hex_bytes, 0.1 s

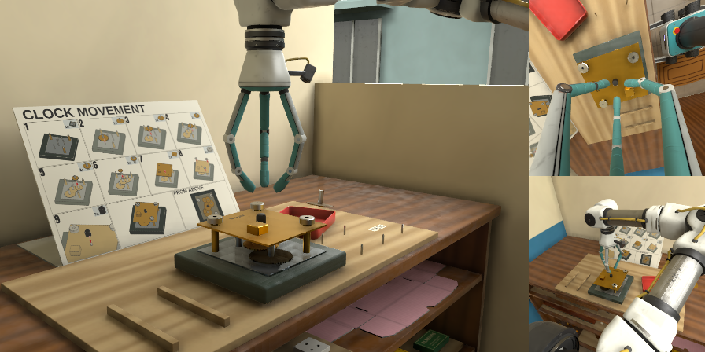R 1 165 770, 0 100 0, 0 0 -100, 33, tips 0 -23 200, 20 12 200, -20 12 200. Base. Camera 320, 0 20 98, 100 0 0

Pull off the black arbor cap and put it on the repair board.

8017F580C800800800CEA800800800800800800800800800800800800
